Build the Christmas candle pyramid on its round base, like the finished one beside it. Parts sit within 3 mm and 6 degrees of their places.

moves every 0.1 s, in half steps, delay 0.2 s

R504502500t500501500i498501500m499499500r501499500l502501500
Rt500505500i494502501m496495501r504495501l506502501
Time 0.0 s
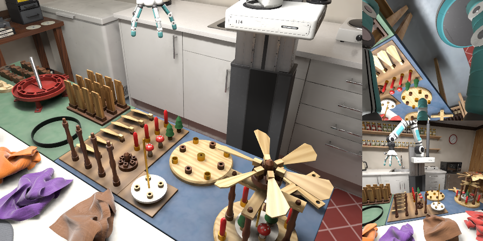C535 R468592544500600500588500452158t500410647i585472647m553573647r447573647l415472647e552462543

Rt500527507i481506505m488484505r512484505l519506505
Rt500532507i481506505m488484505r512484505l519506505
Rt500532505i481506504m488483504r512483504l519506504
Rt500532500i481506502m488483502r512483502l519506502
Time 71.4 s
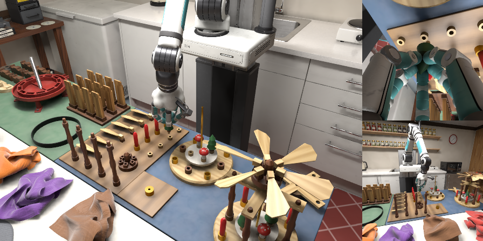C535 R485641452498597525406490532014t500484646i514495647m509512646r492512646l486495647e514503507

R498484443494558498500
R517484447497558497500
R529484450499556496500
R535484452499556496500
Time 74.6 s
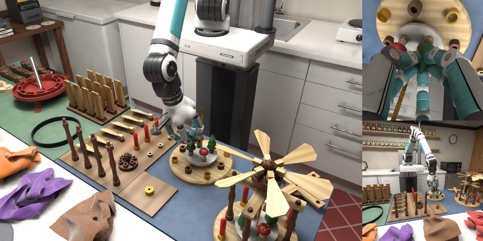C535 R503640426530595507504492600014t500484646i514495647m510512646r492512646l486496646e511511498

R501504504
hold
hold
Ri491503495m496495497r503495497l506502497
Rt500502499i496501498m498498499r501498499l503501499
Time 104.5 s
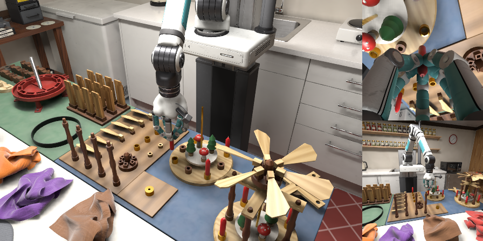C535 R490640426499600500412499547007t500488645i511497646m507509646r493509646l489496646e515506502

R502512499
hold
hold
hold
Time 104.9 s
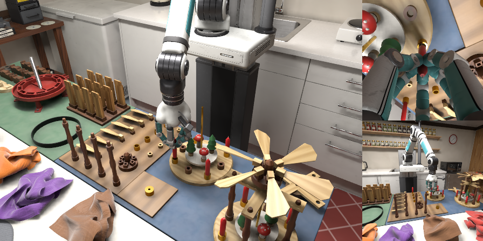C535 R491643424499600500413499549007t500488645i511497646m507509646r493509646l489496646e515508500

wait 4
R499504504
R499506504500502500500
R499506504
R501506502
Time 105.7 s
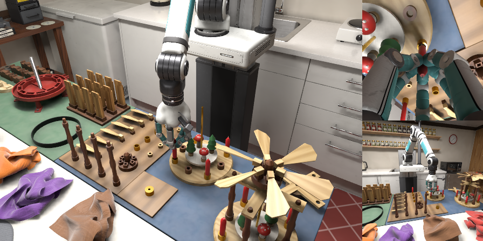C535 R491643424499600500413499549007t500488645i511497646m507509646r493509646l489496646e515508500

R501506502
R501506504
R499506504
R499506504
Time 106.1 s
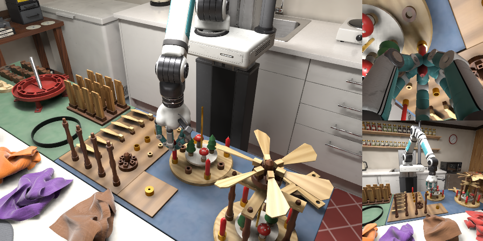C535 R491644424499600500413499550007t500488645i511497646m507509646r493509646l489496646e515509499

R501508502
R501508504
R501508504
R501508504
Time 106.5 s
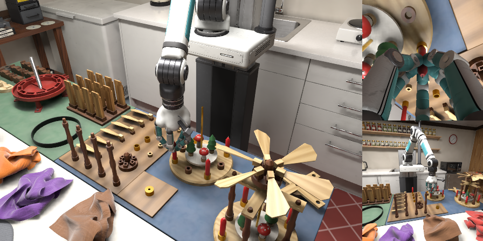C535 R491646424499600500413499550007t500488645i511497646m507509646r493509646l489496646e514510498

R501510502i469509474m481474474r518473474l531512474
hold
hold
R499500504
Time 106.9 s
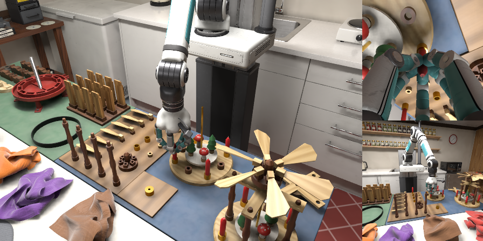C535 R491648424499600500413499550007t500488645i511496646m507509646r493509646l489496646e514511497

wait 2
Rt500511493i483505489m489485489r510485489l517506489
Rt500501500i499500500m500499500r500499500l501500500
Rt500499500i501500500m500501500r500501500l499500500
Rm500500499
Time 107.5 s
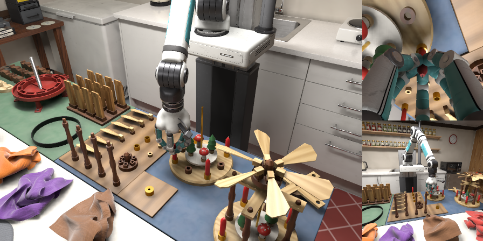C535 R490648424499600500413499550009t500487646i512496646m507510647r493510646l488496647e514511497

Rt500500499i500500499m500500499r500500499l500500499
Rt500499499i500500499m500500499l500500499
Rt500495499i504498499m503504499r497504499l496499499
Rt500492501i508498500m505507500r495506500l493498500
Rt500494501m504506500l493498500
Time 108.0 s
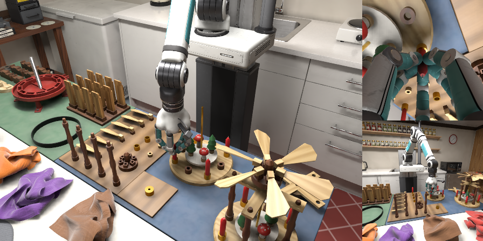C535 R490648424499600500413499550013t500485645i513496646m508511646r492512646l486495646e514511497

Rt500498501i504499501m502503501l496499501
Rr499501501
hold
hold
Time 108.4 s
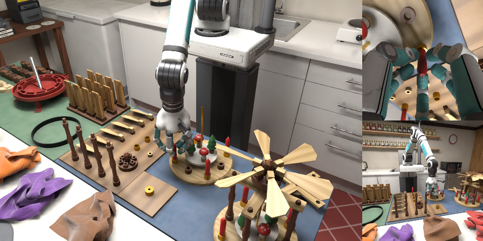C535 R490648424499600500413499550026t500479646i520494646m512517647r487517647l480493647e514511497

R501486502t500499500i501500500m501501500l499500500
R501472504500498500500
R499454512500494500500
R497444524500490500500
R493456548500476500500
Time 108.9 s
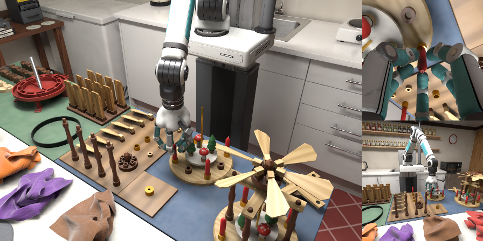C535 R491644424499600500413499549027t500479646i521494647m513518647r487517647l479493647e515508501

R489478574502460501500
R484494591502450501500
R482502599501446498500r500501500
R482506605501444498500
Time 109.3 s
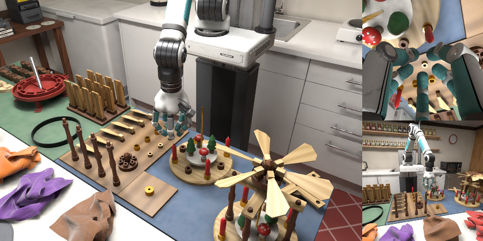C535 R489637433499600500406499533027t500478646i521493647m513518647r487517647l479493647e516502508

R482506605500444500500
R485506604502444501500
R485508602502444501500
R486512594501448498500
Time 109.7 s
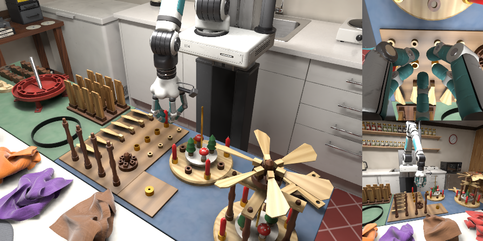C535 R485637457499600499401499487028t500478646i521493647m513518647r487518647l479493647e515494523

R486516579501456498500
R491516554502470501500
R496516528502486501500
R499510512500496500500
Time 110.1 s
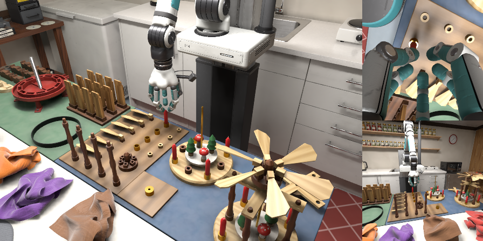C535 R482640476500600500412500453028t500478646i521493647m513518647r487518647l479493647e514492529

hold
R501500502
hold
hold
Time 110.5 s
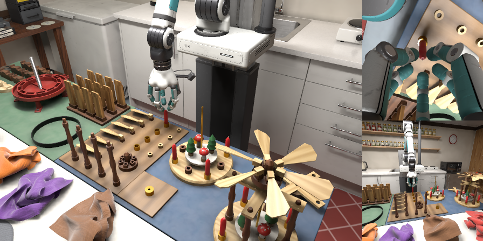C535 R481642478500600500413500450028t500478646i521493647m513518647r487518647l479493647e513492528

hold
R499514502
R501528502
R501534504
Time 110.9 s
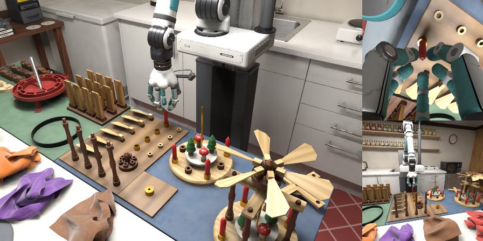C535 R482643477500600500413500450028t500478646i521493647m513518647r487518647l479493647e513492527

R501534504
R499526504
R499518502
hold
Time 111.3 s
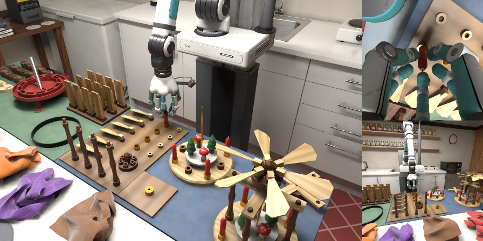C535 R481650477500600500413500450028t500478646i521493647m513518647r487518647l479493647e509496522

hold
R501500504
hold
Rt500501500i498500500m499498500r501498500l502501500
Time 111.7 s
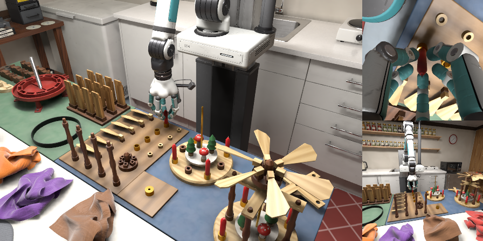C535 R482651477500600500413500450028t500478646i521493647m513518647r487518647l479493647e509496521

Rt500504500i495501500m497496500r503495500l505502500
Rt500504500m497496500
Rt500504500i495502500m497496500r504495499l505501500
Rt500504500i495502500m497496500r504495499l505501500
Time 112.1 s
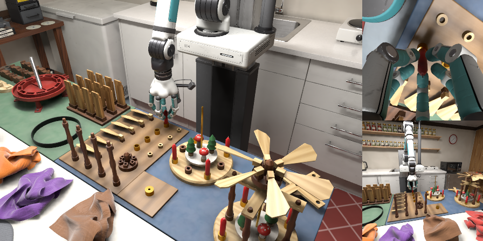C535 R482651477500600500413500450023t500481646i519494647m512516647r489516647l481494647e509496521

Rt500504501i495502500m497496500r503495500l505502500
Rt500504500i495502500m496495500r503496500l506502500
Rt500505500m496495500r500499500l506502500
Rt500502499i497501498m498498498r502497498l503501498
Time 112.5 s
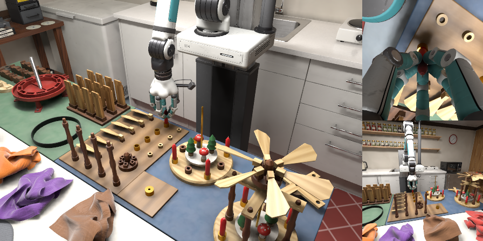C535 R482651477500600500413500450011t500486647i514496648m508511647r492511648l487496648e509496521

Rt500511494i484505490m491487490r510486490l515505490
Rt500519486i473508479m484477478r517476479l527509478
Rt500525482i466510471m480472471r521471471l533511471
Rt500524483i467510472m480473472r520472472
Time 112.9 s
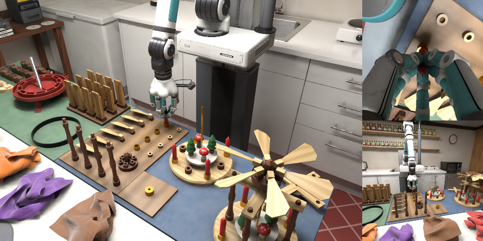C535 R482651477500600500413500450008t500488646i512497647m507510647r493509647l489496647e509496521

Ri468510473m481473473l532510473
hold
hold
R501492502
R501482502
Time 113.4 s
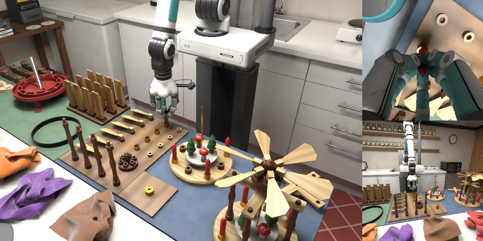C535 R482651477500600500413500450007t500488646i512497646m507509646r494509646l489497646e509496521

R504472499
R511466491
R529468471
R547474453500498500500
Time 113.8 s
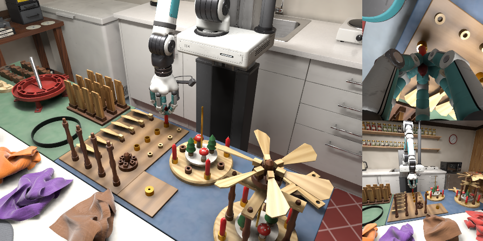C535 R482646477500600500413500450007t500488646i512497646m507509646r494509646l489497646e511494524

R559482440
R565484431500500500500
R570486430
R569490432
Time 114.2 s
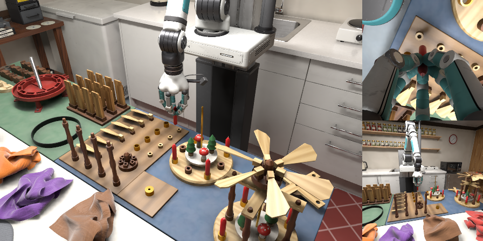C535 R494641463500600500414500450007t500488646i512497646m507509646r494509646l489497646e518493523

R558498442
R544508454
R526516476
R510518493i468509473r520473473l531511473
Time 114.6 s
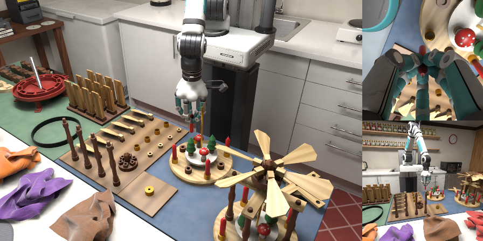C535 R507640450500600500414500450007t500488646i512497646m507509646r494509646l489497646e523496516

R502510501
hold
hold
hold
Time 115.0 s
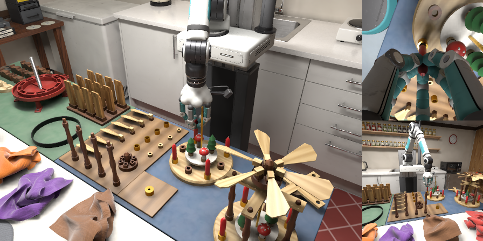C535 R508642448500600500414500450007t500488646i512497646m507509646r494509646l489497646e523497514

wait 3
R501502502
R501504502
R501506504
R501506504
R501506504
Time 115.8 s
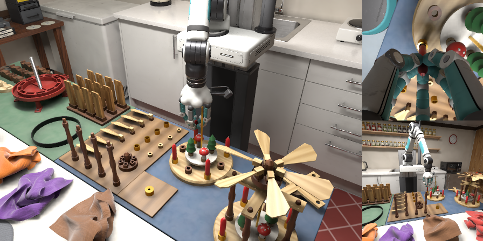C535 R508643448500600500414500450007t500488646i512497646m507509646r494509646l489497646e523497513

R499506502
R499506502
R501506504
R501506504
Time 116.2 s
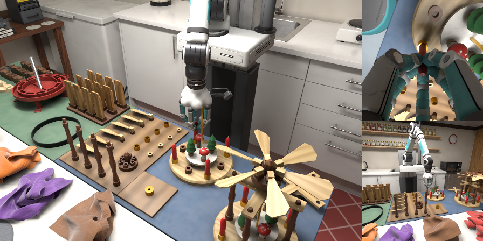C535 R508644448500600500414500450007t500488646i512497646m507509646r494509646l489497646e523498512

R501508502
R501510502
R501510504
R501508504
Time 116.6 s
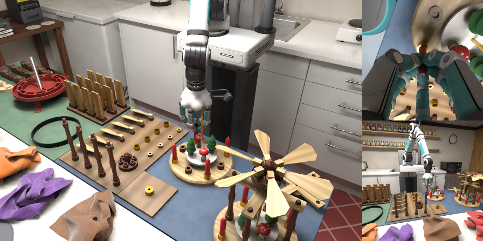C535 R508646448500600500414500450007t500488646i512497646m507509646r494509646l489497646e523499511

R499508502
R499506502
hold
hold
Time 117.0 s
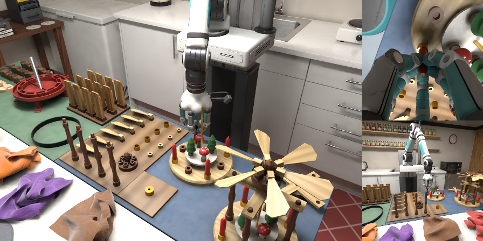C535 R508648448500600500414500450007t500488646i512497646m507509646r494509646l489497646e522500510

Rt500518488i474507481m485479481r515478481l525509481
Rt500506497i490503495m494492495r506492495l509503495
Rt500499500i501500500m501500500r500501500l499500500
hold
Rt500500499i500500499m500500499r500500499
Rt500500499i500500499m500500499r500500499l500500499
Rt500498499i502499499m501502499r499502499l498499499
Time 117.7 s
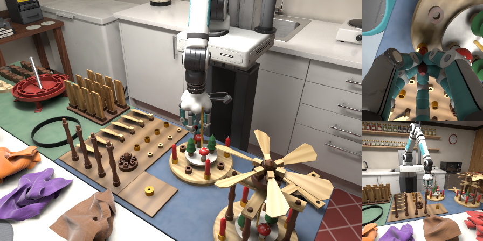C535 R508648448500600500414500450011t500486647i514496647m508511647r493511647l487496647e522500510

Rt500493499i506498499m504506499r495506499l493498499
Rt500492500i507497500m504507500r495507500l492497500
Rt500496501i505498501m503505501r496505501l494498501
Ri502499501m501502501r498502501l498499501
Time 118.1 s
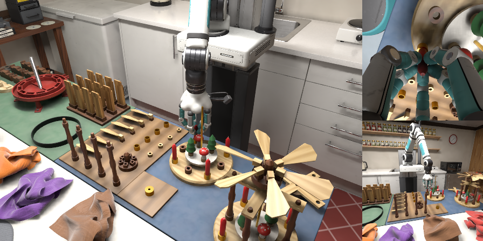C535 R508648448500600500414500450019t500481645i517495646m510514646r490514646l484495646e522500510

hold
hold
hold
hold
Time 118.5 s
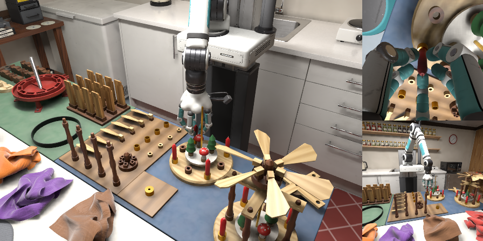C535 R508648448500600500414500450026t500479646i521494647m512517647r487517646l480493647e522500510

hold
hold
R501488504t500499500m501500500l499500500
R499472504
R486456498
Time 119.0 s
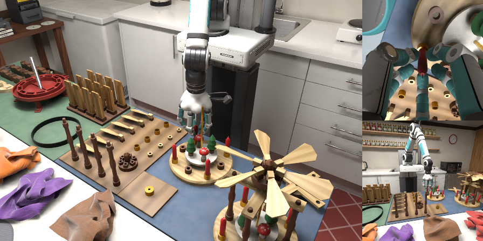C535 R508648448500600500414500450026t500479647i520494647m512517647r487517646l480493647e522499510

R467448491m500501500
R438452482
R417464478
R408470474
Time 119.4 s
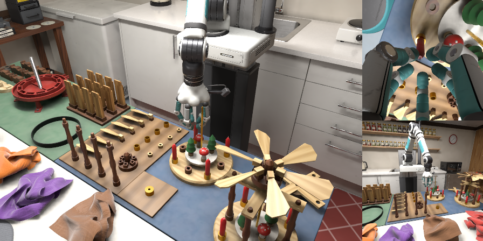C535 R503638447500600500414500450027t500478647i520494647m513518647r487517646l479493647e521496516

R406470471i501500500
R406470471
R407470467
R416472457
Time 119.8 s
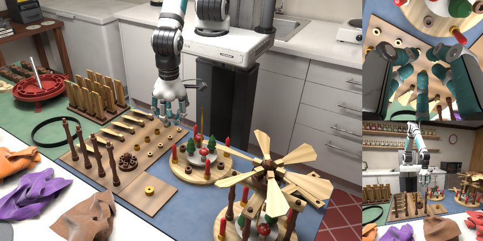C535 R483631440500600500414500450028t500478647i521494647m513518647r487517646l479493647e513498514

R424472445
R434472433
R440470425
R443470421
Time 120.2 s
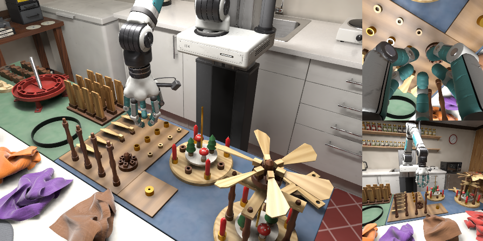C535 R467626431500600500414500450028t500478647i521494647m513518647r487517647l479493647e508503510

R443472423
R449480431
R456488444
R472498467
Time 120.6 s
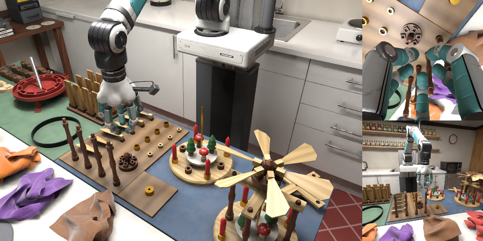C535 R452619411500600501414501450028t500478647i521494647m513518647r487517647l479493647e499517498

R487506486
hold
hold
hold
